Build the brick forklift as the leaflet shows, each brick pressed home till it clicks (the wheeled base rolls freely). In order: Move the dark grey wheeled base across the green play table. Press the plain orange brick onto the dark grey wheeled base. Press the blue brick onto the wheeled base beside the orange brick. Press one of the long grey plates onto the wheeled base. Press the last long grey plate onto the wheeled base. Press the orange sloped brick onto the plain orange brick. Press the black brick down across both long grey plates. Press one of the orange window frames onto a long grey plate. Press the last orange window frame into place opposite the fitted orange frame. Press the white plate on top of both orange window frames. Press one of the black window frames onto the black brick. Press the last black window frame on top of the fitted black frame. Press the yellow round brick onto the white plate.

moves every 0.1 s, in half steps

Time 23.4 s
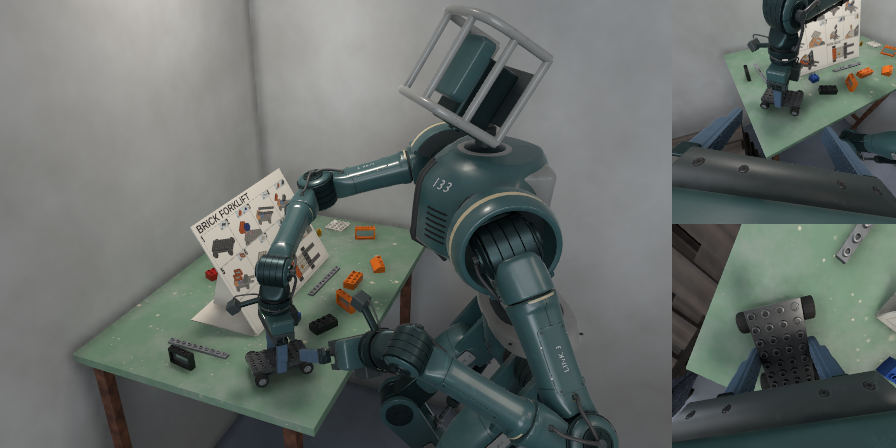C526 R462699491496600499462499593063e485629562 L492664454445549567583520553110e588672407

R500512500
R500506500
R500504500
R500504500
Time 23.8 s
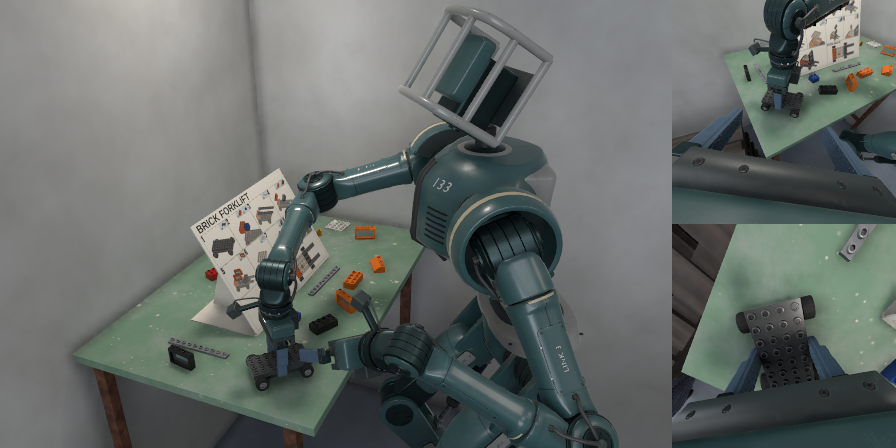C526 R462701491496600499462499593063e485630561 L492664454445549567583520553110e588672407

hold
hold
hold
R500500500499500498513
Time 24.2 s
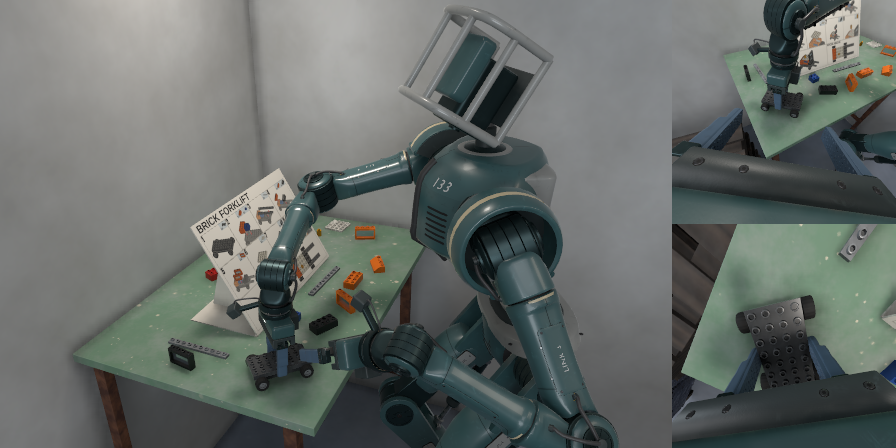C526 R462701491495600499462499593063e485630561 L492664454445549567582520553110e588672407

hold
R500500500
hold
hold
hold
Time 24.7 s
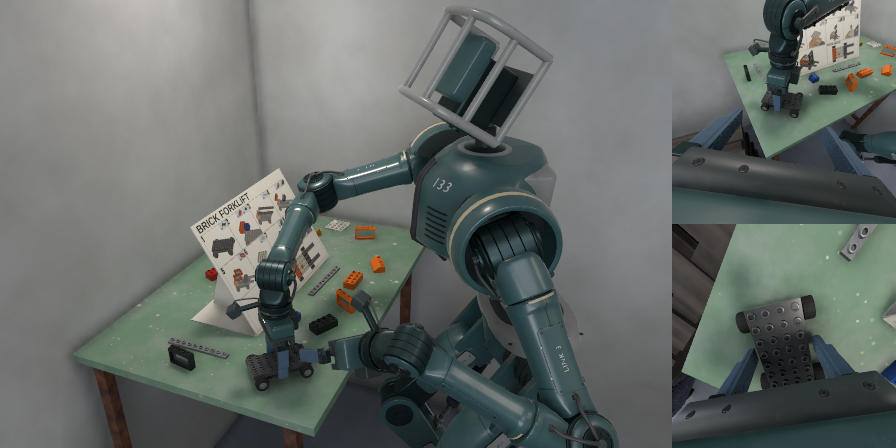C526 R462701491496600499462500593076e485630561 L492664454445549567583520553110e588672407

R501482502
R501464502
R500450500
R500450500
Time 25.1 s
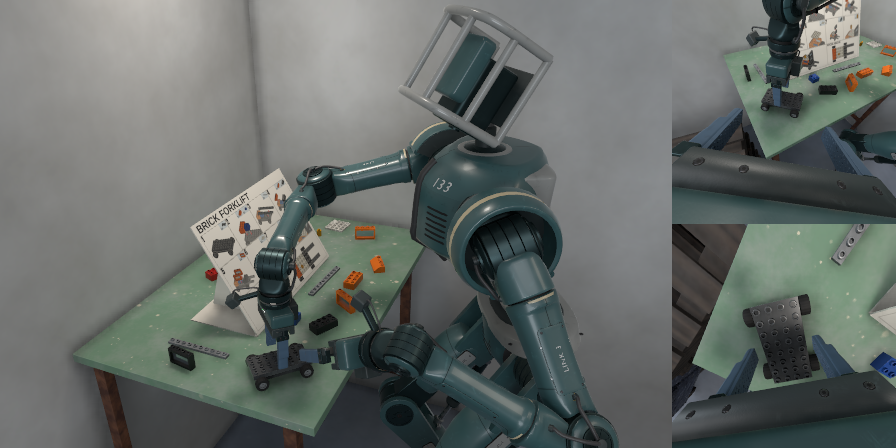C526 R462693491496600499462500593076e484627562 L492664454445549567583520553110e588672407

R498458501
R500472500
R500486500
hold
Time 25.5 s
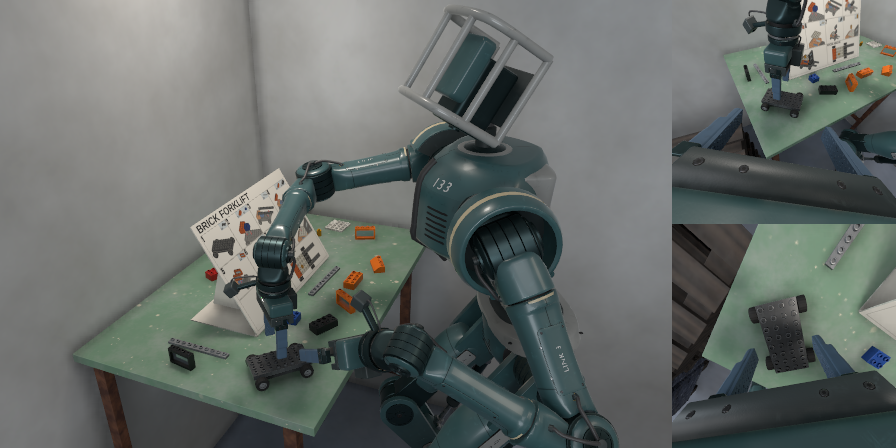C526 R462688491496600499462500593076e484624563 L492664454445549567583520553110e588672407

R500500500
hold
B500500499
B499504494
B499510484
B499518472
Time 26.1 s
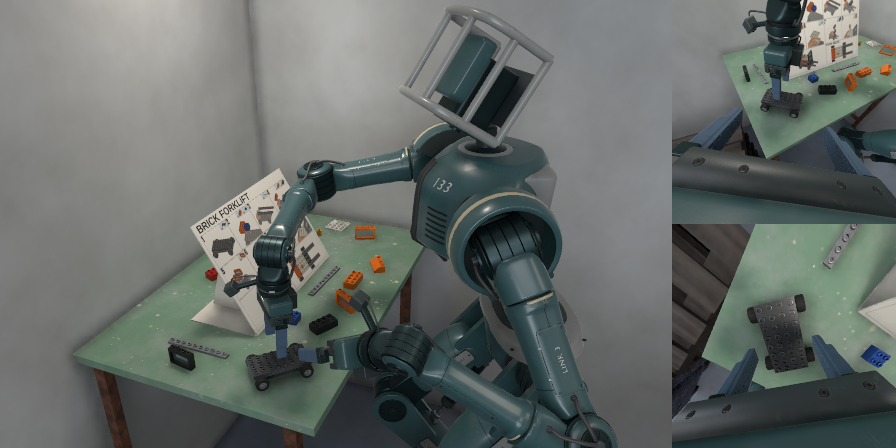C526 R462688491496600499464500593076e485624563 L491664455446549568584520551110e586672405

B498525462
B498530455
B498533450
B498534447
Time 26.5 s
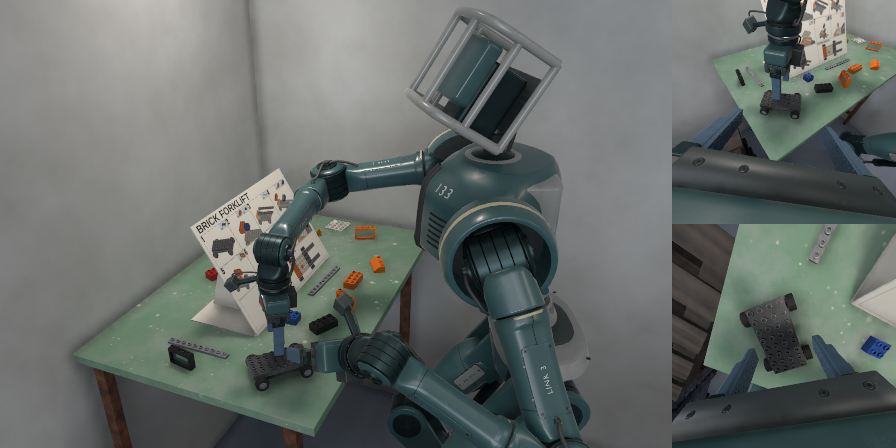C526 R462688494496600499476500597076e493624562 L486664454455549575589520541110e574672393

B498534447
B498531451
B498527458
B498521467
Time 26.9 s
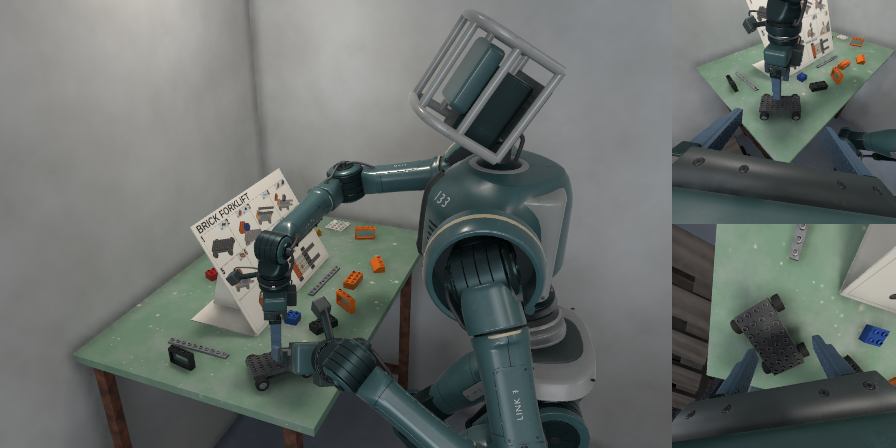C526 R462688497496600500489500599076e503624560 L481664454465549580594520529110e559672381

B499514478
B500506490
hold
hold
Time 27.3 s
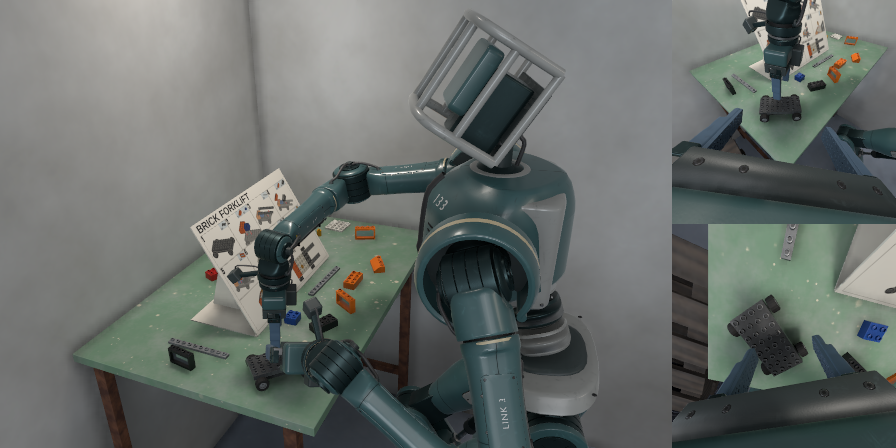C526 R462688498496600500494500600076e506624560 L478664454470549582595520523110e554672379

hold
hold
R504478505
R509460516501502502500
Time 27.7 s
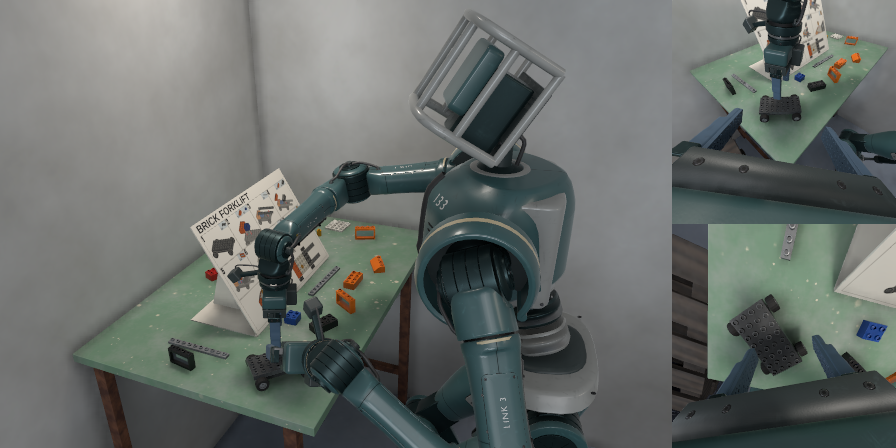C526 R462687498496600500494500600076e506623560 L478664454470549581595520524110e554672379

R522462546500508506500
R536478575499514511500
R546492593499516513500
R549500596499516513506
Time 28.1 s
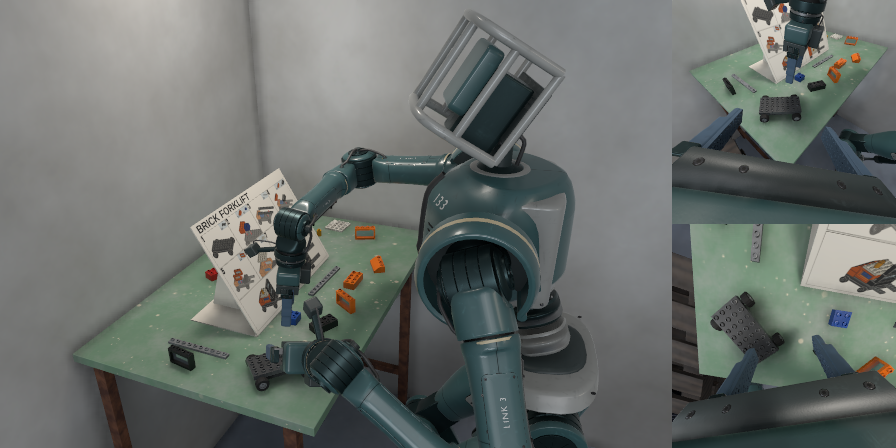C526 R469681512489599500503500600076e512620576 L478664454470549582595520524110e554672379

R549506598501516512500
R549506598502518514500
R549506598502518514500
R549504598501516512500
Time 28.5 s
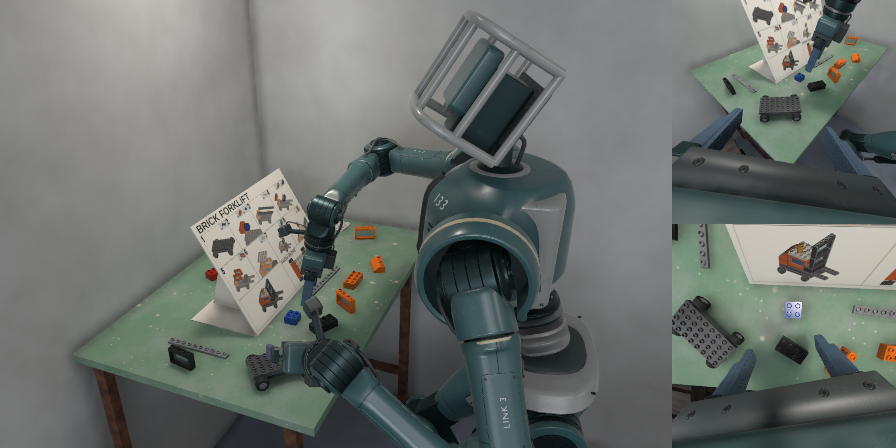C526 R480682532479598503515500599082e528620595 L478664454470549582595520524110e554672379

R550504600503516512500e593492569
R550504600504516513500e599488561
R548504601504516513500
R550506600503518512500
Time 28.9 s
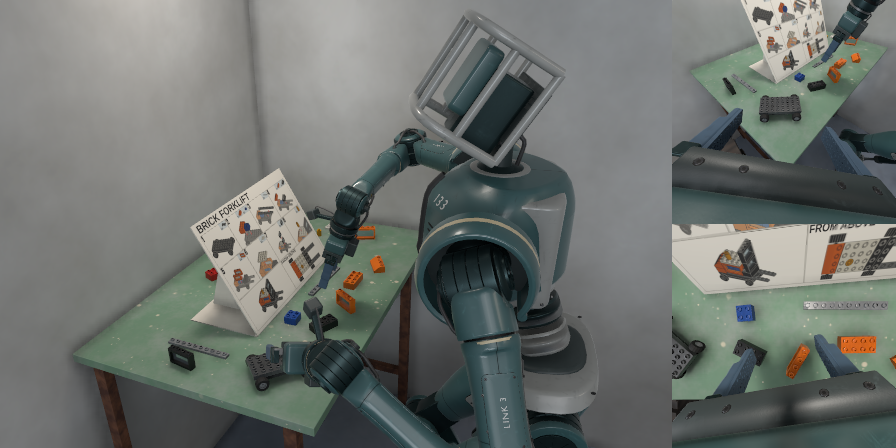C526 R491683553470595508526501597082e550618609 L478664454470549582595520524110e554672379

R549508598505518511500
R549514596505516511500
R543522585505514511500
R538532572505512509500
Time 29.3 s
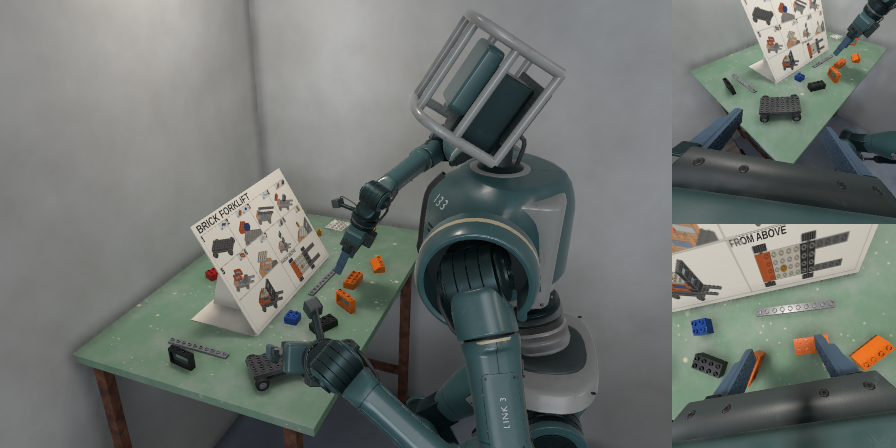C526 R501686572464592514537500593082e573618614 L479664454470549582595520524110e554672379

R525538549504508505500
R513538532501506504500
R506532515
R502524506
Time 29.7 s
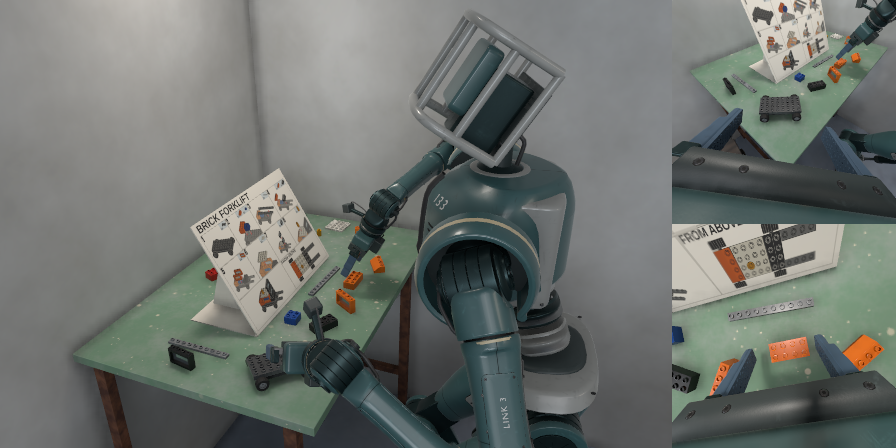C526 R505693579462591517542501591082e581619614 L478664454470549581595520524110e554672379

R501512502
R500504500
hold
hold
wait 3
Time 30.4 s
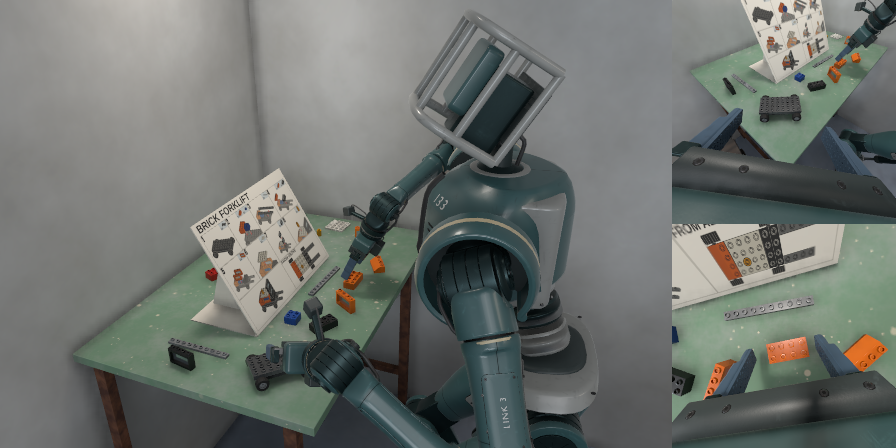C526 R505695580462591517542500591082e581619614 L478664454470549581595520524110e554672379

R504514499
R508528500500502500500
R506534500
R502530499500502500490
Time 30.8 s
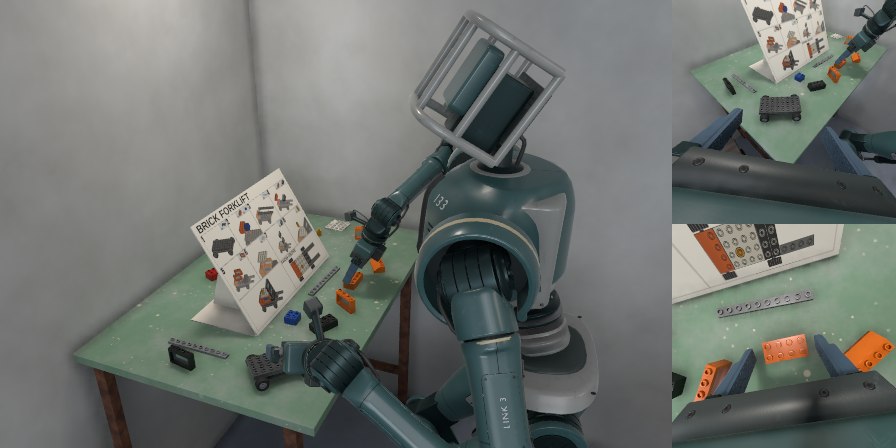C526 R506699580462591518542500591082e580621614 L478664454470549581595520524110e554672379

R499522498
R500516500
hold
Re496494501
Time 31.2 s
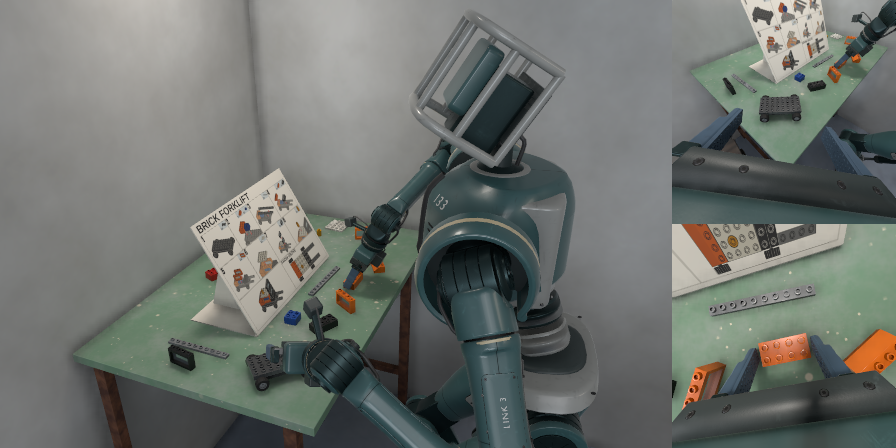C526 R506703580462591518543500590072e578622614 L478664454470549581595520524110e554672379

hold
R500500500500500500460
R500500500499500498460
R500500500500500500460
